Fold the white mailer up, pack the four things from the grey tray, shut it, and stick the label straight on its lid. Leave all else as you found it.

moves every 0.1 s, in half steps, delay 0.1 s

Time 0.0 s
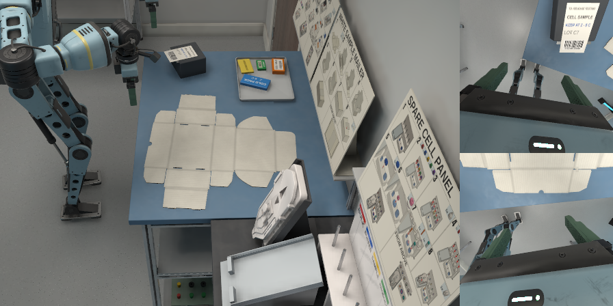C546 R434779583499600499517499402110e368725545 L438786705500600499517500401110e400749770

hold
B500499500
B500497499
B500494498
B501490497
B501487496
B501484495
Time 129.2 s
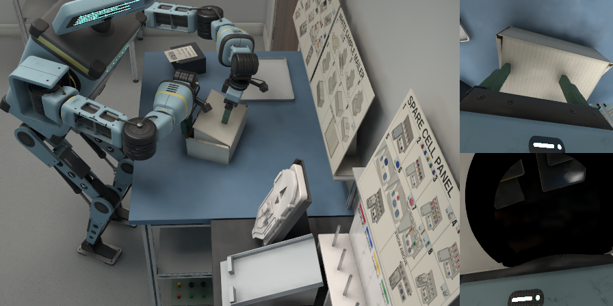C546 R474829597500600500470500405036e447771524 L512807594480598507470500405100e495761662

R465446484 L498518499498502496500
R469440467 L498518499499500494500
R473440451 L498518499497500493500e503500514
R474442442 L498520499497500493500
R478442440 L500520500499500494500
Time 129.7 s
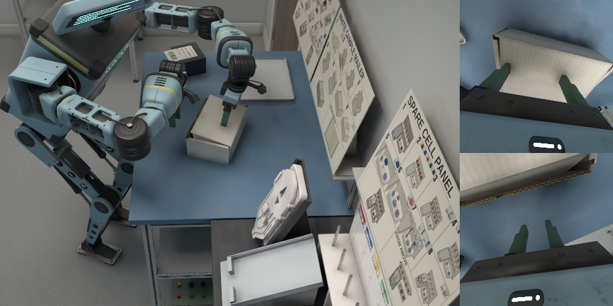C546 R466814588500600500470501405036e440763513 L511810594484599505469500405100e495761664

R480444441e456466454 L500520500498500496500
R480448443 L500516500
R482458455 L503516499500500500500
R487468465
R495482482
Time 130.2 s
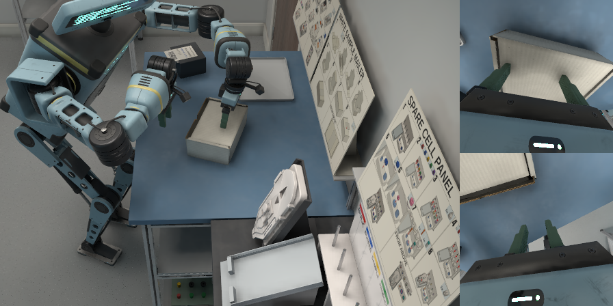C546 R460800574500600501470501405036e430756502 L511812594487599505469500405100e496762665

R500496493
hold
hold
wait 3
R504502501
hold
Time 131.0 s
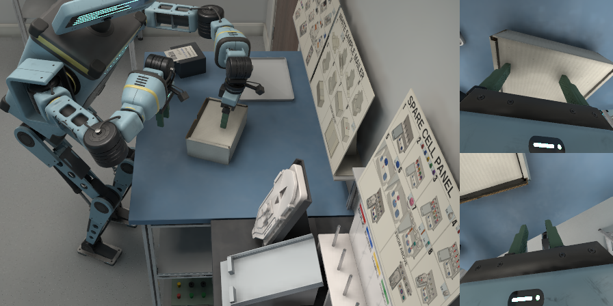C546 R460798572500600500470500405036e429756502 L511812594487599505469500405100e496762665

hold
hold
L500488500
L497460501
L497442501
L497448501
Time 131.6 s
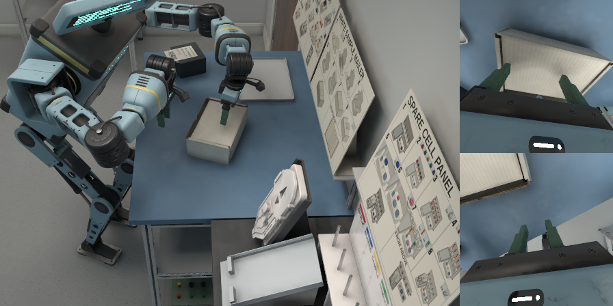C546 R460799572500600501470500405036e429756502 L511805594487599505469500405100e496759665

L497468501
L500486500
hold
hold
L500500500
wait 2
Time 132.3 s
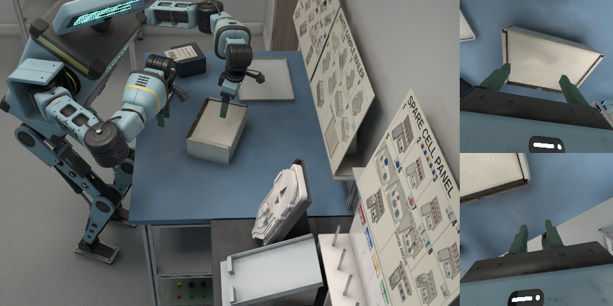C546 R460799572500600501470500405036e429756502 L511800594486599505469500405100e495757665

B498499503
B492496512
B484491525
R496498499 B476486538
B469482550
B463479559
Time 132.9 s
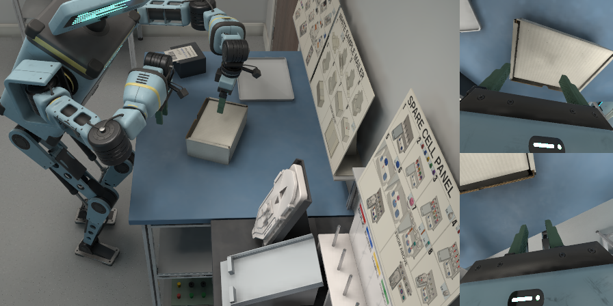C546 R456799578499600500478500402036e432756506 L505800604486599503478500402100e480757675

B458476567
B455473572
B454472575
B454472575
B455473573
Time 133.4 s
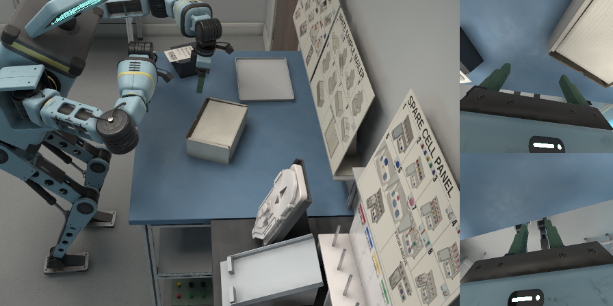C546 R440799593499600500505500400036e436756518 L480800631486599500504500400100e437757693

B458475568
B462478561
B468481552
B474485542
B482490530
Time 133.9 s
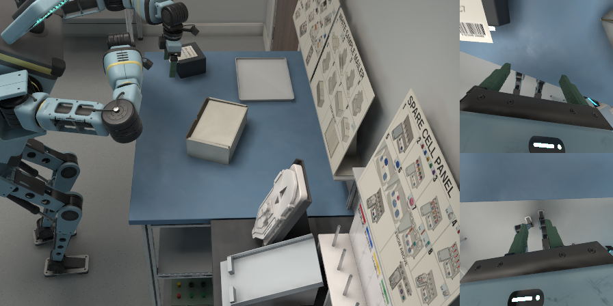C546 R424798602500600500527500404036e437756527 L454800648486599496527500404100e400757699

B490495516
hold
hold
hold
hold
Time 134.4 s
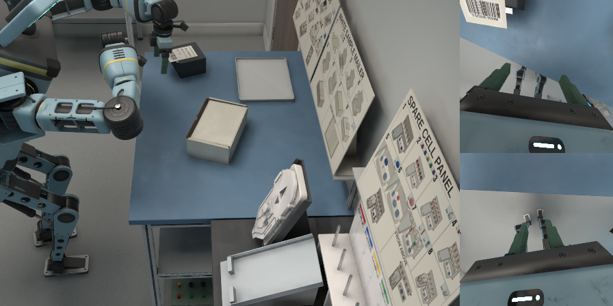C546 R421799604499600500531500405036e437756529 L449800651486599496531500405100e395757699

hold
R527498484499506497500 L497502512512514493460
R557498468501512496500 L495504526523526487460
R574496458501516496500 L493504532531534482460
R579496454500518493500 L492502533533538479460
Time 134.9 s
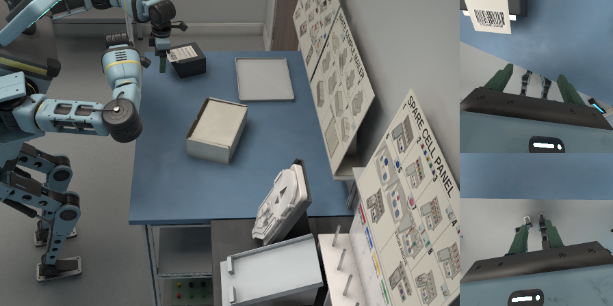C546 R429798599501600500526500403036e435757522 L448801655493599509519510402076e394754701

R585494451500518493500 L492502538536542478460
R592494448500518493500 L492502540539544478472
R596494446500520493500 L493502539540544476500e483472522
R594494445498522492500e486496471 L493500536540544476500
R594494445498520492500e486492474 L493498536539546478500
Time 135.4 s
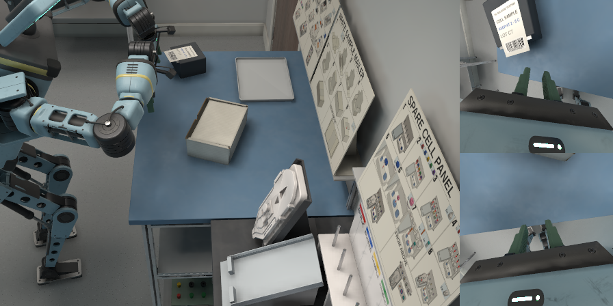C546 R453797585507600500508499400036e431758511 L446802665524589540486544411026e389748708

R595492448499520490500 L494496534539546478500
R596496446500520493500 L492502533540544476500
R596494446500520493500 L494496530540544476500
R596494446499520490500 L494496530539544478500
R593494447499520490500 L493496529539544478500
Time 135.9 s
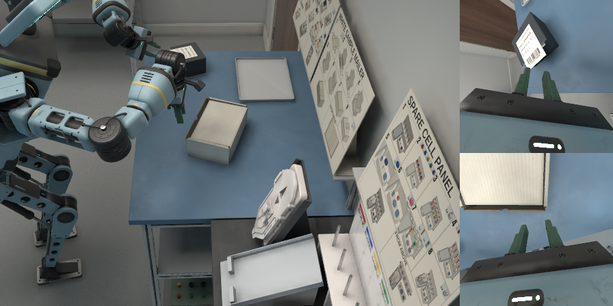C546 R479795571513599497489499401036e430758509 L444801674560562550467577446026e382744716

R585494451500518493500e507492514 L492498526536540478500
R575496459500516493500e507488514 L494496520529536481500
R564494466500514493500e509492516 L494496516526530483500
R552496472499512494500 L494498513521524487500
R533498483 L497500508514516493500
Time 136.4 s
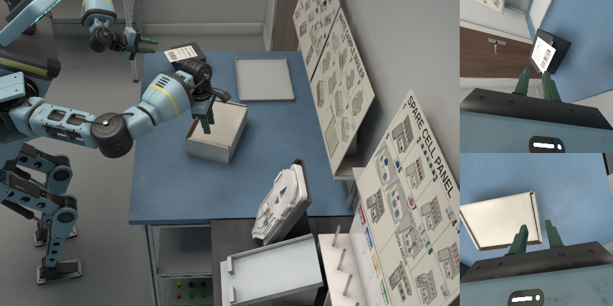C546 R500794559518598495473500404036e432756513 L442800680585535540469594482026e376743723

R515498496499502497500 L499500504
R506498499 L499500502501502498500
hold
hold
hold
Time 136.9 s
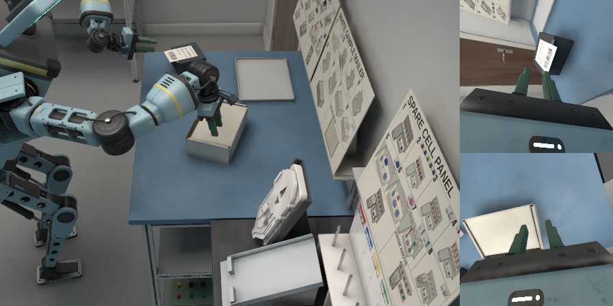C546 R503794557519598494471500404036e432756514 L442800681588532537471595488026e375743724

hold
hold
R498500499
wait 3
L519526501e515512488
L540552501e526542486
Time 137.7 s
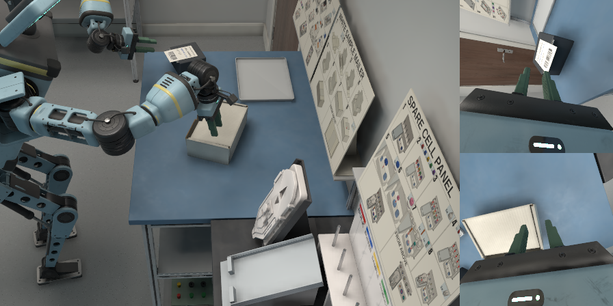C546 R503794557519598494471500404036e432756514 L443802681588531537471595488026e376744723

L549562502e524566497
L548556503e521556494
R499498502 L542534509e515526488
L534518511e508510496
L522500507e499502497
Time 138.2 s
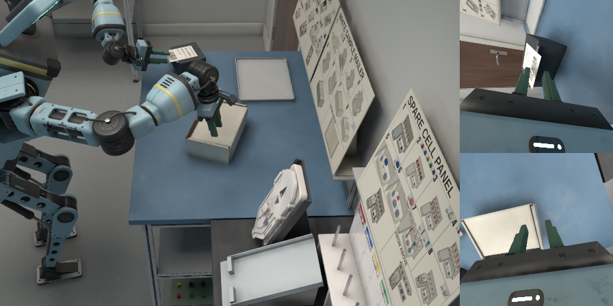C546 R503794557519598494471500404036e432756514 L455813682588531537471595488026e381754721

hold
hold
hold
L500498500500500500474
hold
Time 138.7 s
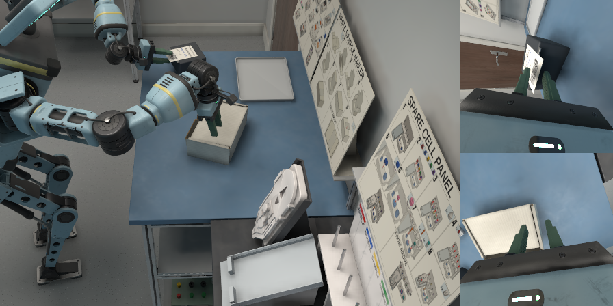C546 R503794557519598494471500404036e432756514 L456814682588532537471595488023e381754722

hold
hold
hold
L499516502499500504500
hold
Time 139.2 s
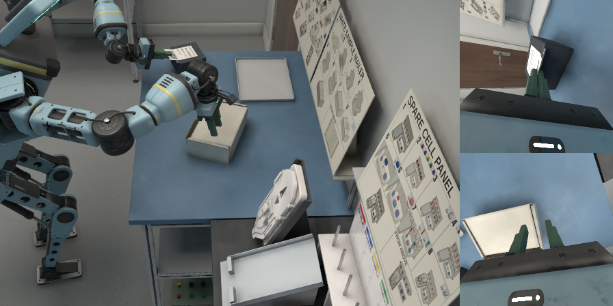C546 R502794557519598494471500404036e432756514 L456812683588529537473596489000e381754721

L500516500e492530516
Le485554526
Le482562527
Le480566523
Le479564520
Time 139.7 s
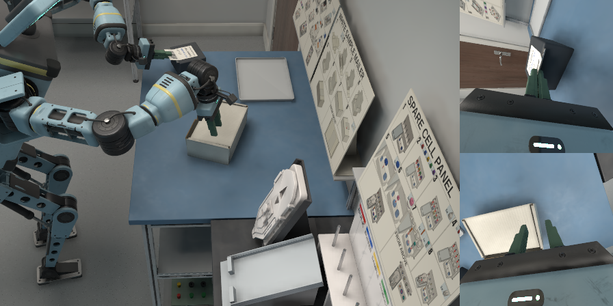C546 R502793557519598494471500404036e432756514 L456812683588529537473596489000e377766727

Le480564516
Le481564511
L500514500e480562508
Le479562506
Le480562501
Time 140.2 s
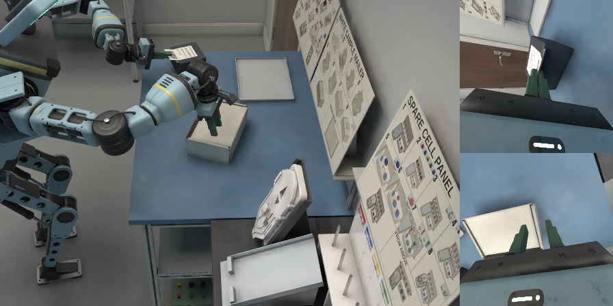C546 R502794557519598494471500404036e432756514 L456812682588529537473596489000e372782729

Le479560498
L496500499e484540499
L489480498e493506503
L483448493e503478507
L478418490e508464506
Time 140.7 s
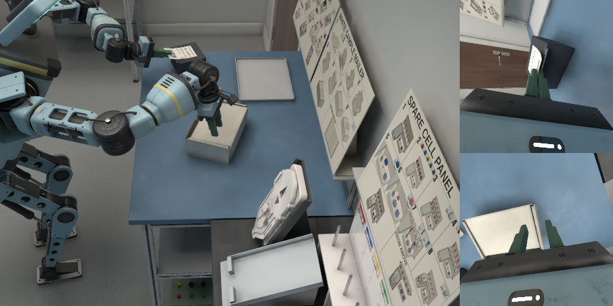C546 R503794557519598494471500404036e432756514 L455807682588531537471595488000e369788730

L489414473500504500500e521462494
L503422452500508500500e534462482
L526450421500516500500
L548480395500522500500
L560500381500526500500e558500431
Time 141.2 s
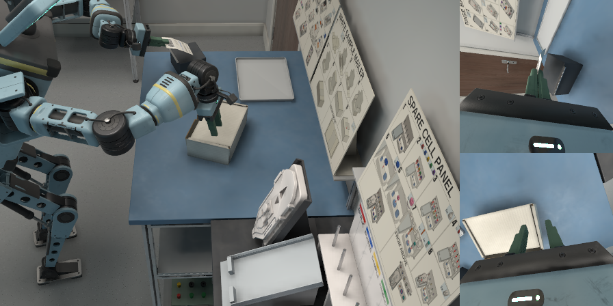C546 R502794557519598494471500404036e432756514 L459790665591531527470595491000e379781722

L562502378500526500500e555496428
L561502380500526500500e550500425
L559504379500528500500e544500426
L559504379500528500500e541498421
L559504379500528500500e536494421
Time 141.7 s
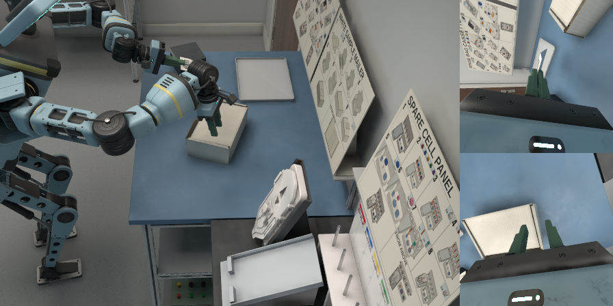C546 R503794557519598494471500404036e432756514 L476791633595532504468595499000e393781701

L559504379498528499500e531492417
L559504379498528499500e526492414
L556502384500526500500
L552504390500526500500
L545502407499522497500
